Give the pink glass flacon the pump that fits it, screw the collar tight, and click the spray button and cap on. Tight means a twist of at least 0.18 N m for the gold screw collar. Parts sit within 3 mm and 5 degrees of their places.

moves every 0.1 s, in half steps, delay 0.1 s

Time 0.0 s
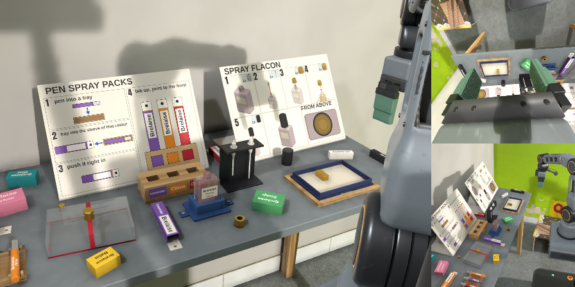C526 R588571425500600499415500448094e559499349

hold
B505500502
B517500506
B533500512
B546501517
B553501520
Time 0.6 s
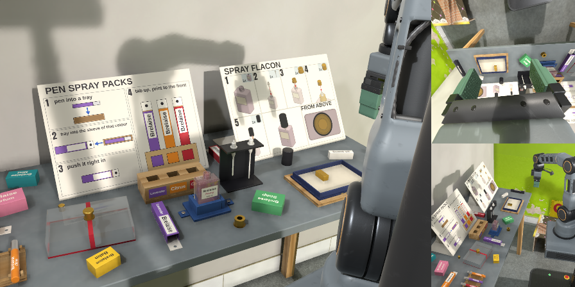C526 R581571433500600500416500446094e555499355

B552501520
B545501516
B532500512
B515500504
hold
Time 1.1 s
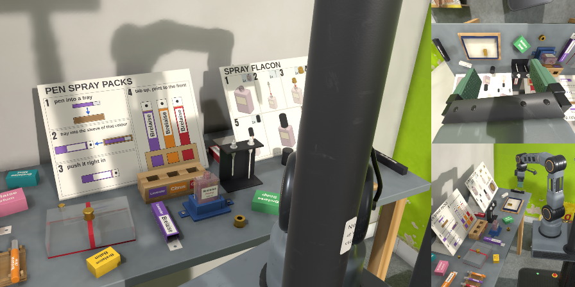C526 R562571453500600499419500441094e541499374

hold
hold
hold
hold
R491512505
